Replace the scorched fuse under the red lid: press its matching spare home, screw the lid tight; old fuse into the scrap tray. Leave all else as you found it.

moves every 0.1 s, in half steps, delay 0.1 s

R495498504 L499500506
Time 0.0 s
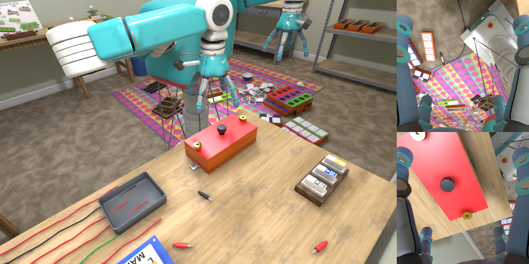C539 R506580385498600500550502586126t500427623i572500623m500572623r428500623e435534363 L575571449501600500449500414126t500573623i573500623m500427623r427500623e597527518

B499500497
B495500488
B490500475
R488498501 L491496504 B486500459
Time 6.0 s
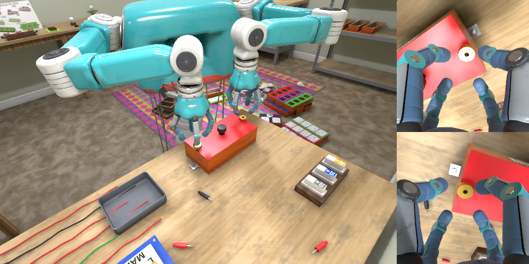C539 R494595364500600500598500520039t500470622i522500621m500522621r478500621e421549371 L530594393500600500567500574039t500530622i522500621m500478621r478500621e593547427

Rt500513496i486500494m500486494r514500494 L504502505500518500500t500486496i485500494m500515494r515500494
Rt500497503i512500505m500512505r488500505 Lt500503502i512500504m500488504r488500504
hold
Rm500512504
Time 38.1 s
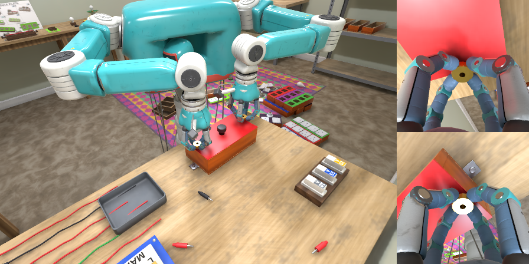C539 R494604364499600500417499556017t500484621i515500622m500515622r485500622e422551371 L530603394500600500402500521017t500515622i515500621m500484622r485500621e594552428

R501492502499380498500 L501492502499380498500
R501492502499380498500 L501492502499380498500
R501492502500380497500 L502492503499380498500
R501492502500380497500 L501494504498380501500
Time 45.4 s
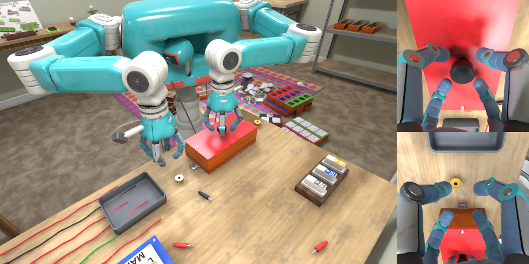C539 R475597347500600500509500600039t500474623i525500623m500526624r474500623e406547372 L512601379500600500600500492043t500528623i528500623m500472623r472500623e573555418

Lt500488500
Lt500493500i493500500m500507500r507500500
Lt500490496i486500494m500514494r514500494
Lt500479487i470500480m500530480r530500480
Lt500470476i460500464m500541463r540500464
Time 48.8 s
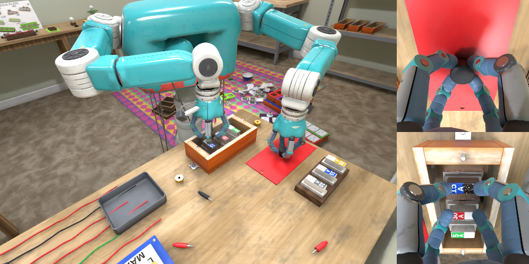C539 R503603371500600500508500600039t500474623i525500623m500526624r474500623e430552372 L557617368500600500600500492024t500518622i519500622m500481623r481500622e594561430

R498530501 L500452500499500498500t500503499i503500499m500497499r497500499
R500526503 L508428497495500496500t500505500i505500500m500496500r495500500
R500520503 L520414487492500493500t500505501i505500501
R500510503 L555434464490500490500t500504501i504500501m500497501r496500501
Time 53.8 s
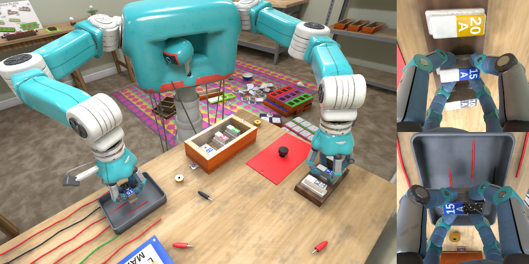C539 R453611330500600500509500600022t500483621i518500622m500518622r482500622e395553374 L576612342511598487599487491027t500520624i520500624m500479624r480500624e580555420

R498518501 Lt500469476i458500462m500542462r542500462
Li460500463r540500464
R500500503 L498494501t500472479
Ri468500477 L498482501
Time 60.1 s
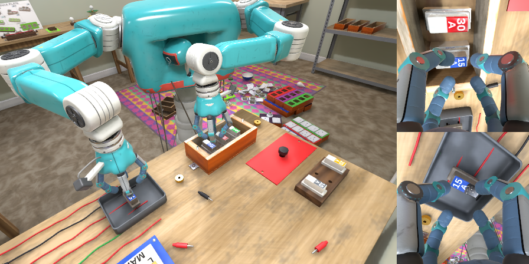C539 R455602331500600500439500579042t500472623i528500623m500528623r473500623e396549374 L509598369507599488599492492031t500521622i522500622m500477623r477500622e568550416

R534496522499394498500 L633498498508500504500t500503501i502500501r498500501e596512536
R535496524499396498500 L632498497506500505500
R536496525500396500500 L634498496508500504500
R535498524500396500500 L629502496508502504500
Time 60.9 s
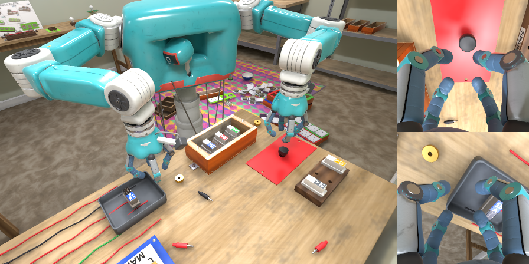C539 R470602341500600500420500440042t500472623i528500623m500528623r473500623e404549372 L557603368500600499600500492036t500524623i525500623m500475623r475500623e595555430

R534496522500396500500 L498518501
R534498522499394498500
R530502520499396498500
R527508520500396500500
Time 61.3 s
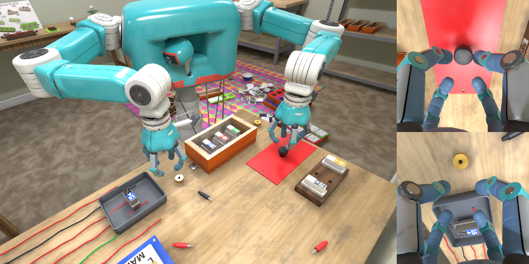C539 R477602345500600500486500401042t500472623i528500623m500528623r473500623e409549371 L557607368500600500600500491036t500524623i525500623m500475623r475500623e595556429

R521514515500396500500
R516518511500398500500
R508522507500410500500
R502524503500426500500
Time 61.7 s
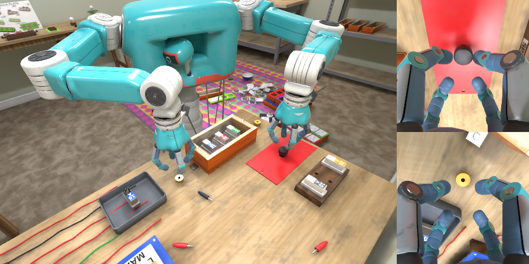C539 R481606348500600500557500418042t500472623i528500623m500528623r473500623e412551371 L557607368500600500600500491036t500524623i525500623m500475623r475500623e595556429

R498518501500448500500
R498512501500466500500
R498504501500484500500
hold
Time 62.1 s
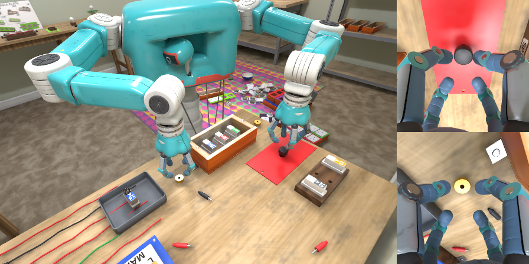C539 R481610348499600500582500443042t500472623i528500623m500528623r473500623e412552371 L557607368500600500600500491036t500524623i525500623m500475623r475500623e595556429

hold
R500496503499500498500 L501510502t500504501i504500500m500497501r497500500
L500524500
R500496500500500500500 L498532501t500503500i503500500m500497500
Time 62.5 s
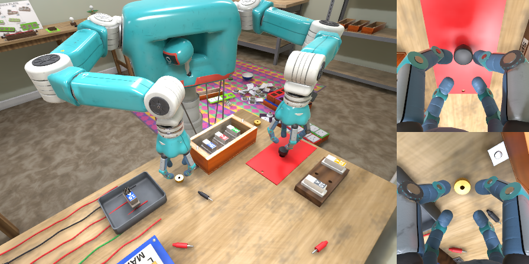C539 R481610348500600500582500443042t500472623i528500623m500528623r473500623e412552371 L557609368500600500600500491039t500526623i526500623m500474623r474500623e595558430

R500496500 L498532501
L498530501
L498522501
L498512501
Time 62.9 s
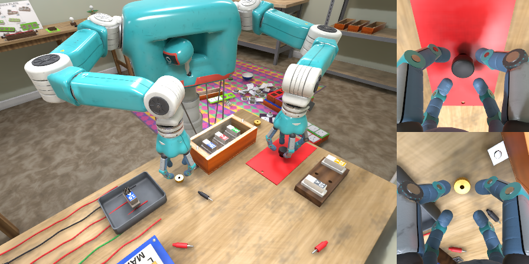C539 R481610348500600500582500443042t500472623i528500623m500528623r473500623e412552371 L557616367500600500600500491043t500528623i528500623m500472623r472500623e594561430

hold
R500498503
hold
Lt500496500i495500500m500504500r504500500
Lt500489500i488500500m500511500r512500500
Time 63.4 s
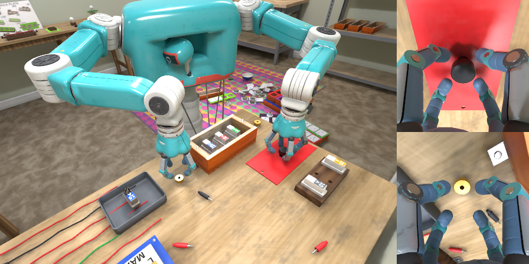C539 R481610348500600500582500443042t500472623i528500623m500528623r473500623e412552371 L557617367500600500600500491042t500527623i527500623m500472623r472500623e594561430

Lt500489500i488500500m500511500r512500500
Lt500495500i497500499m500504500r504500499
Lt500492496i486500493m500513494r514500493
Lt500480487i469500479m500529481r529500480
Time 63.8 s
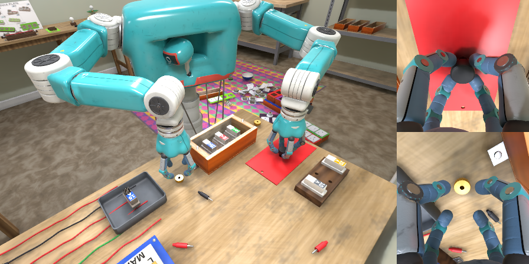C539 R481610348500600500582500443042t500472623i528500623m500528623r473500623e412552371 L557617367500600500600500491024t500519623i519500623m500481623r481500623e594561430

Lt500470477i459500463m500540465r540500464
Lt500471477i459500462m500539464r540500464
L500492503i460500463m500539465r539500465
L501476502t500472479i460500464
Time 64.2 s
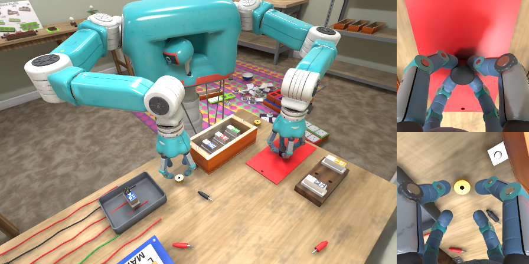C539 R481610348500600500582500443042t500472623i528500623m500528623r473500623e412552371 L557617368500600500600500491020t500516621i517500622m500483621r483500621e594561430

L500454500
L498426501
L492406503
L460410510
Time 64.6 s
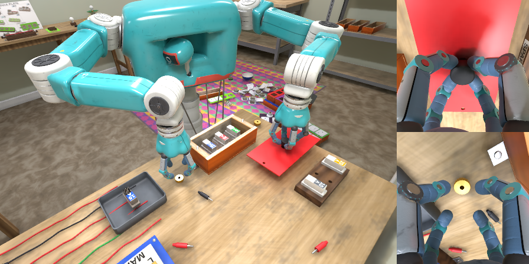C539 R481610348500600500582500443042t500472623i528500623m500528623r473500623e412552371 L557603368500600500600500491020t500516621i517500622m500483621r483500621e595554429

L423430520500498500500
L391462528
L378486531
L374496531
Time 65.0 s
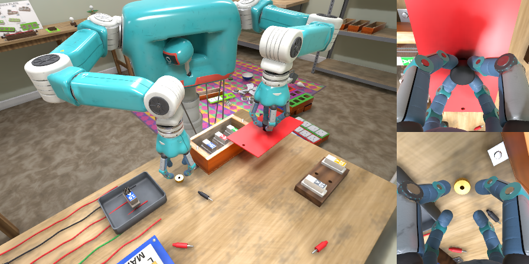C539 R481610348500600500582500443042t500472623i528500623m500528623r473500623e412552371 L536594373500600500600500492020t500516621i517500622m500483621r483500621e587550423

L381496531
L400498527
L425502520
L457512512
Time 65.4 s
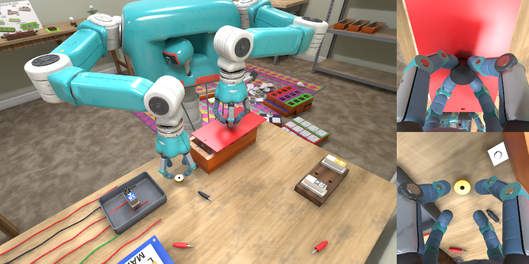C539 R481610348500600500582500443042t500472623i528500623m500528623r473500623e412552371 L515594378500600500600500492020t500516621i517500622m500483621r483500621e574551418

L482518506
L497514502
hold
hold
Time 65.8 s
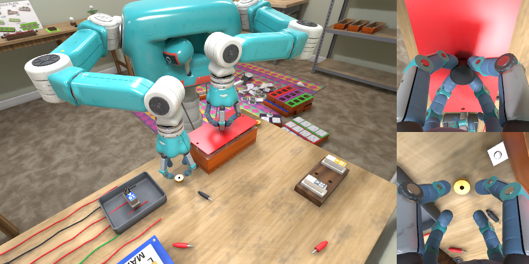C539 R481610348500600500582500443042t500472623i528500623m500528623r473500623e412552371 L512597378500600500600500492020t500516621i517500622m500483621r483500621e573553417

hold
L500500503500502500500
L500504503503502500500
L500508503
L501510502
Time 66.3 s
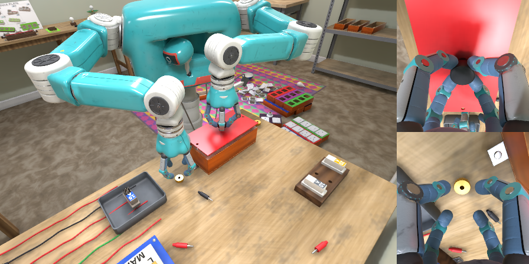C539 R481610348500600500582500443042t500472623i528500623m500528623r473500623e412552371 L512599379500600502600500491020t500516621i517500622m500483621r483500621e572553417

L500510503
L498508501
L498508501
L500506503
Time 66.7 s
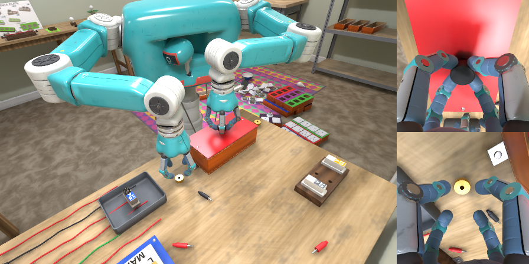C539 R481610348500600500582500443042t500472623i528500623m500528623r473500623e412552371 L512602379500600502600500491020t500516621i517500622m500483621r483500621e572555418

L500502503
Lr539500467
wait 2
Lt500484491i476500485m500524486r523500486
Lt500501500i499500500m500501500r501500500
L500494500t500501500i501500500m500499500r499500500
L500490500t500502500i502500500m500498500r498500500
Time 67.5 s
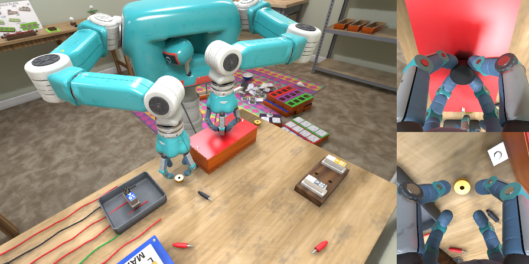C539 R481610348500600500582500443042t500472623i528500623m500528623r473500623e412552371 L512602379500600502600500491023t500518622i518500622m500482622r482500622e573555418

L500478503t500503500i503500500m500497500r497500500
L504464505t500506500i507500500m500494500r494500500
L524464522500496500500t500507501m500493501r493500501
L547472543500490500500i506500501
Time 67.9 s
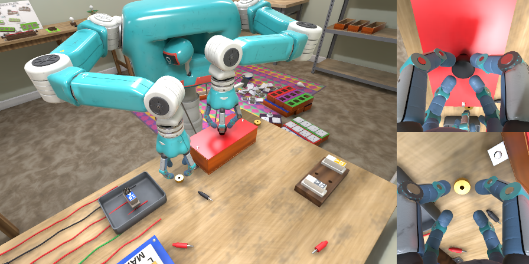C539 R481610348500600500582500443042t500472623i528500623m500528623r473500623e412552371 L513597379500600502600500491032t500523622i523500622m500477622r478500622e575552418

L570484560497486500500t500503501r496500501
L584494572499484498500e598488552
L591498579500484500500i501500500m500499500e598486562
L591500579500484500500t500501500
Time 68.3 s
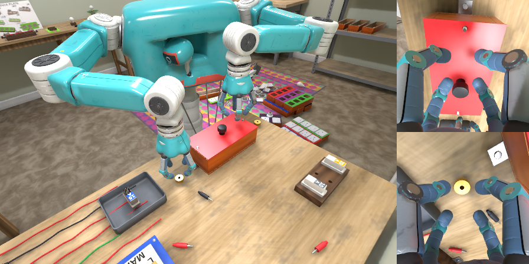C539 R481610348500600500582500443042t500472623i528500623m500528623r473500623e412553371 L529595392500600500600500502040t500527623i527500623m500473623r473500623e595550429

L586510576500484500500
L577522567502484499500
L548544544502486499500
L520560520500488500500
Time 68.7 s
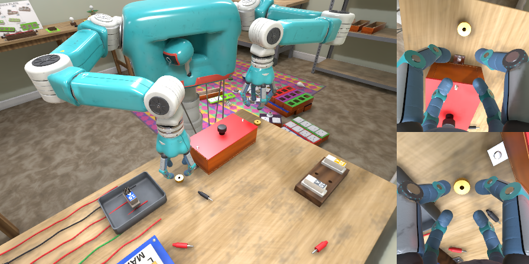C539 R481610348500600500582500443042t500472623i528500623m500528623r473500623e412553371 L546599407500600500599500514042t500528623i528500623m500473623r473500623e610553443

L505552506500492500500
L500534503500494500500
L498516501
hold
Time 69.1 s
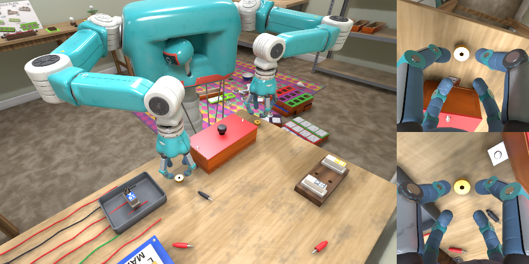C539 R481610348500600500582500443042t500472623i528500623m500528623r473500623e412553371 L548609408500600500598500520042t500528623i528500623m500473623r473500623e610558445

hold
hold
R498510501 L498510501
R498524501 L498524501
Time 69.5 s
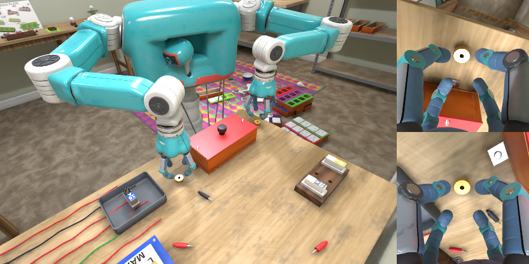C539 R481611348500600500582500443042t500472623i528500623m500528623r473500623e412553371 L547610408500600500598500520042t500528623i528500623m500473623r473500623e610558445

R498534501 L500532503
R498534501 L500532503
R498530501 L497530502
R498524501 L497524502
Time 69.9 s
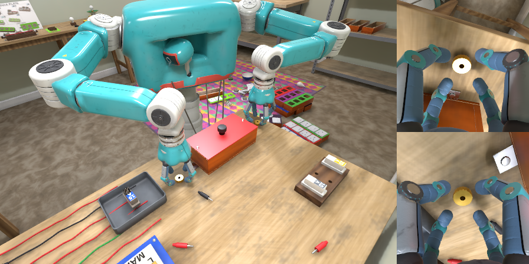C539 R481618348500600500582500443042t500472623i528500623m500528623r473500623e412557372 L547617408500600500598500520042t500528623i528500623m500473623r473500623e610563445

R498514501 L500512503
L501502502
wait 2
Rt500504500i495500500m500497500r504500500 Lt500496500i496500500m500504500r504500500
Rt500512500i488500500m500489500r512500500 Lt500489500i488500500m500511500r512500500
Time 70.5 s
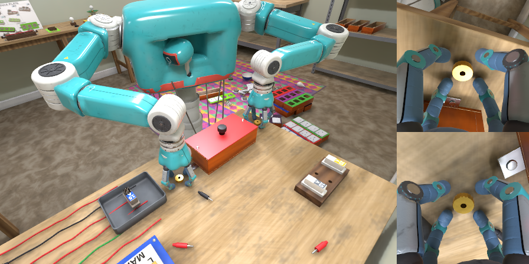C539 R481621348500600500582500443042t500472623i528500623m500528623r473500623e412558372 L547619408500600500598500520041t500528623i527500623m500473623r473500623e609564446

Ri487500500r512500500 Lt500489500i488500500m500511500r512500500
Ri494500499m500489500r506500499 Lt500493500i493500500m500506500r506500500
Rt500505500i494500499m500495500r506500499 Lt500491496i486500493m500514494r514500493
Rt500501500i497500499m500499500r502500499 Lt500481488i471500480m500529481r529500480
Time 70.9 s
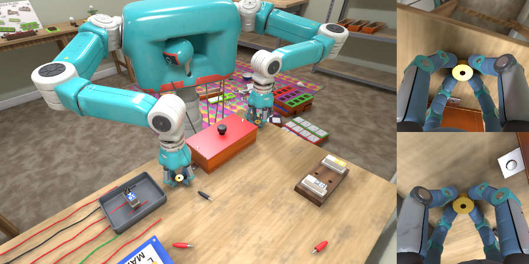C539 R481621348500600500582500443022t500483623i518500624m500518623r482500623e412558372 L547619408500600500598500520023t500517623i518500624m500481623r482500624e609564446

Rt500513493i479500489m500482490r521500490 Lt500471478i461500464m500540464r540500464
Rt500524483i465500474m500467475r534500475 Lt500471477i460500462m500540462r540500462
R498494501t500527479i462500467m500463469r538500468 L498494501i461500464m500540463r540500463
R498478501t500526482i463500470m500465472r536500470 L498478501
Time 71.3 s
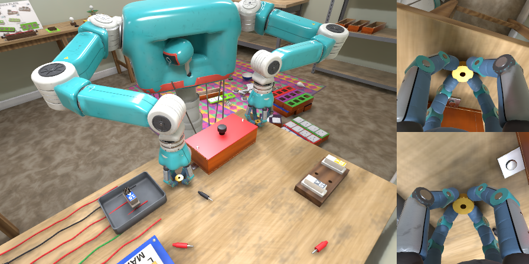C539 R481621348500600500582500443018t500485622i516500623m500516622r484500623e412558372 L547619408500600500598500520017t500515621i515500621m500484621r484500622e609564446

R501458502t500526480i462500467m500463469r538500467 L498458501
R501434502t500528478i460500463m500461464r540500463 L500432503
R502416506500498500500t500529477i459500462m500460463r540500462 L496416498
R519410526500492500500i459500461r541500462 L473412477500504500500
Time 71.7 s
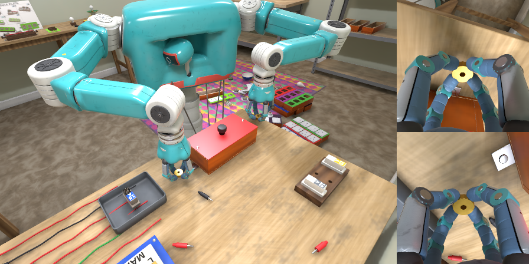C539 R481610348500600500582500443017t500486622i515500622m500516622r485500622e412551371 L547609408500600500598500520017t500515621i515500621m500484622r485500622e610557444

R539422549500484500500r541500462 L449426458500506500500
R551452562500480500500 L436454448500508500500
R553482565500480500500 L437484445500508500500
R541504552500486500500 L452504459500506500500
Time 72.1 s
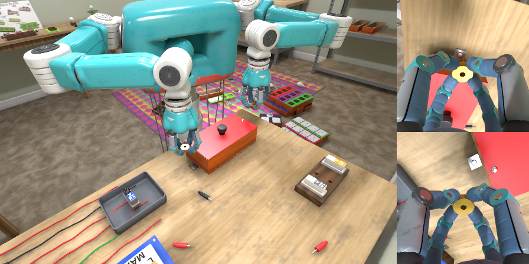C539 R490598358500600500588500453017t500486622i515500622m500516622r485500622e419546371 L537596399500600500599500515017t500515621i515500621m500484622r485500622e598552432

R527512533500490500500 L468512474500504500500
R513518518 L483518488
R505520506 L493520498
R498512501 L500512503
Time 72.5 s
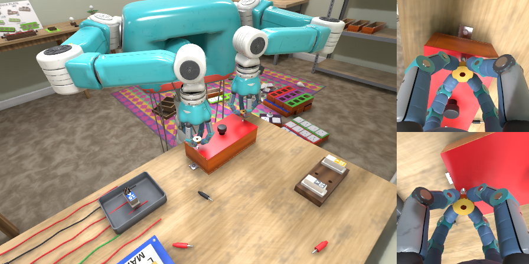C539 R495601364500600500591500459017t500486622i515500622m500516622r485500622e422549371 L531600394500600501599500513017t500515621i515500621m500484622r485500622e594555428

R498502501 L500502503
hold
hold
R500500500 L500500500
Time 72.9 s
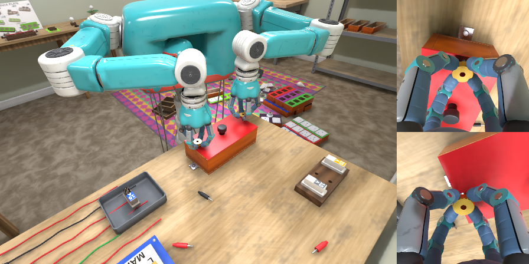C539 R495602364500600500591500459017t500486622i515500622m500516622r485500622e422549371 L531601394500600500599500513017t500515621i515500621m500484622r485500622e594555428

R498502501 L500502500
R498506501 L498506501
R498508501500506500500 L498508501500508500500
R498506501500540500500 L500508503500540500500
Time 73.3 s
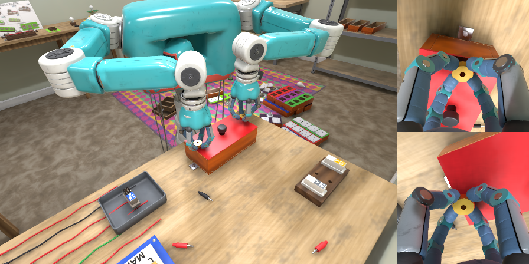C539 R494604364500600500590500457017t500485622i515500622m500516622r485500622e422550371 L531603394500600501599500510017t500515621i515500621m500484621r485500621e594556429

R500502500500580500500 L498504501498576501500
R500502500500604500500 L498504501500600500500
R500502500501616502500t500530476m500460462r541500460 L498502501500610500500
R500502500501620502500 L498502501500614500500
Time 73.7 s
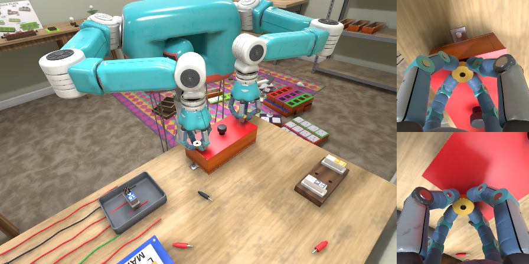C539 R494604364500600500542500409017t500486622i515500622m500516622r485500622e422550371 L531603394500600500585500447017t500515621i515500621m500484621r485500621e594555429

R500502500500620500500 L498504501501614502500
R500502500500618500500 L498504501503614500500
R500502500500620500500 L498502501502616499500
R500502500501620502500 L500502503500616500500i461500466r539500464
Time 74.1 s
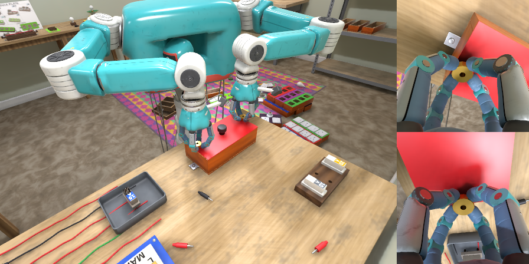C539 R495604364500600500457500410017t500486622i515500622m500516622r485500622e422551371 L531603394500600500518500402017t500515621i515500621m500484621r485500621e594553428

R500502500501620502500 L500504503500616500500
R497502500501620502500 L501504502500614500500
R497502500500620500500 L501502502501614502500
R498502501501620502500e498514501 L501502502501614502500
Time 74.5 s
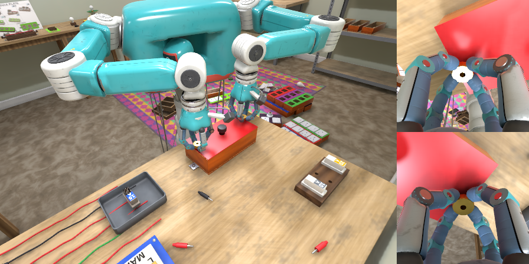C539 R495604364500600500403500475017t500486622i515500622m500516622r485500622e422552371 L530603394500600500439500421017t500515621i515500621m500484621r485500621e594552428

R498502501501620502500 L501504502500614500500
R498502501500618503500 L501504502500614500500
R498502501500620503500 L501502502500614500500
R498502501501620502500 L501502502500614500500
